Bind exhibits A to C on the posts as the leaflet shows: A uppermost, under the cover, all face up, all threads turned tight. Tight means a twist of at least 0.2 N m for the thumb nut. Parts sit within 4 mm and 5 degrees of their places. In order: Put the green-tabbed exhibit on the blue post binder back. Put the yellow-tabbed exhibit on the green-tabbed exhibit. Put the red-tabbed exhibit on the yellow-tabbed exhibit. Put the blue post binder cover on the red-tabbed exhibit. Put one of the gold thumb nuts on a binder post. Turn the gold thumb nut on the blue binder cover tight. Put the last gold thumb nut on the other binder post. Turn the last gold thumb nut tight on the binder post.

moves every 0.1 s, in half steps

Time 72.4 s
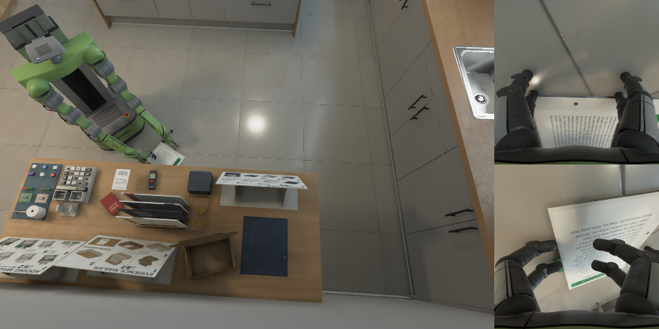C569 R291999470545589508550467580047t518467631i518530631m482530631r482470631e208945492 L324999512500600500584500446126t518574646i518426646m482426646r482574646e271951556

R501496510512502491500t501512499
R500492507516502488500t501513498 Li500501501
R500486504521502487500
R500480504524502486500t500514496 Lm500500501
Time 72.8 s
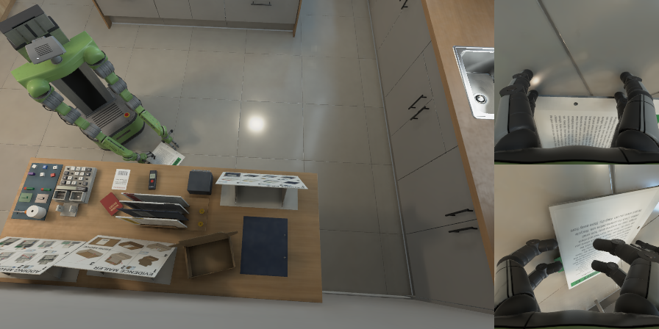C569 R290999470551584518548455576047t519467633i518530631m482530631r482470631e206945491 L324999513500600501584500445126t518574646i518426647m482426646r482574646e271951556

R501474503523502483500t500514495 Lr500499501
R501472503522502485500 Lt500500501
R501480505515502490500t500514495
Rt500513495
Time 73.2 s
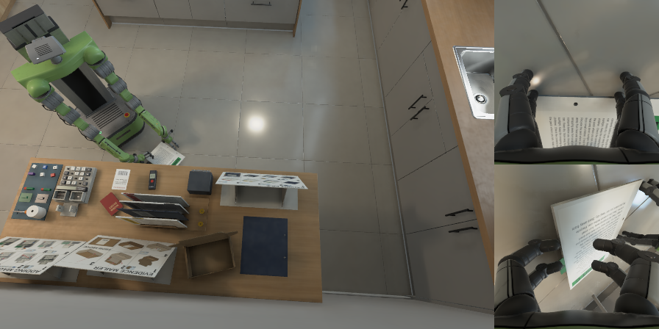C569 R290999469557578526544444570043t519471630i518530631m482530631r482470631e203946489 L324999513500600501584500445126t518574647i518426647m482426647r482574647e271951556

hold
Lt500500499i500501500m500500499
R504500509504502498500 Lr500499500
R504490509506502497500t499509498 Li500501500
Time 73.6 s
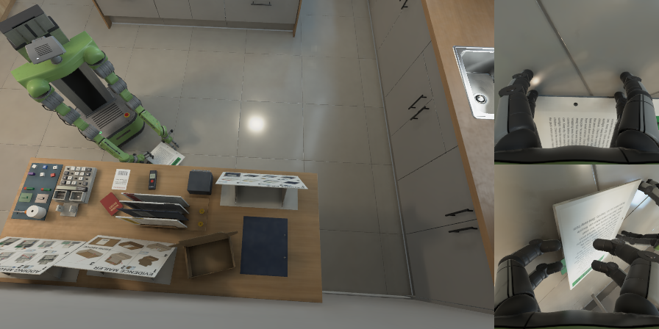C569 R290999469558577527544443570042t519472629i518530631m482530631r482470630e203946489 L324999513500600501583500445126t518574646i518426647m482426646r482574647e271951556

R505478512508502498500t499509499
R506468513509502496500
R508462514507502495500t500508499
R509454517507502495500
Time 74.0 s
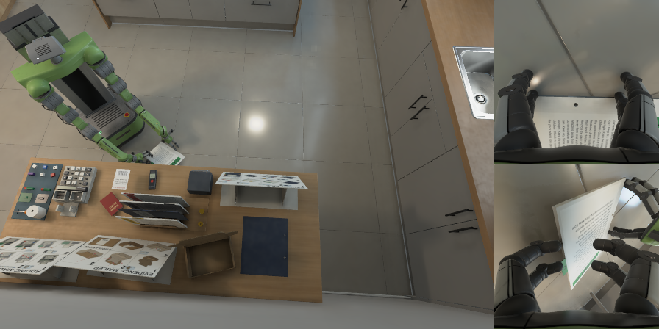C569 R290999470559575529543440568041t518473629i518530631m482530631r482471630e200946490 L324999513500600501584500445126t518574646i518426647m482426646r482574647e271951556

R511448520507500495500t500507500r500498501
R514448524507500495500 Lr500498500
R516448528506502497500t500505501
R517448531508502498500r500497502
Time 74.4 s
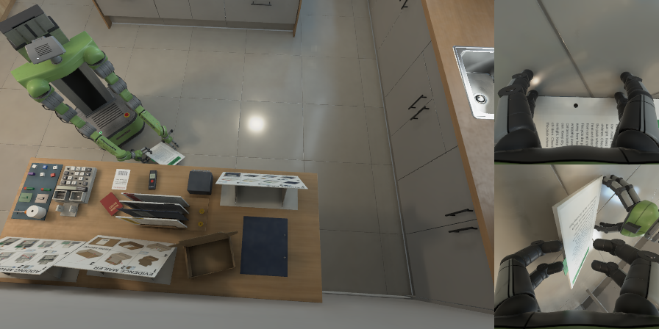C569 R292999473561573531541437566040t518474629i518530631m482530631r482472630e196946494 L324999513500600501584500445126t518574646i518426647m482426646r482574646e271951556

R520448534508500498500t500504501
R520452537506500497500t500501502 Lt500499501m500500501
R519456539t500498503r500501500 Lr500499501
R519460539504500498500t501496503r500501499
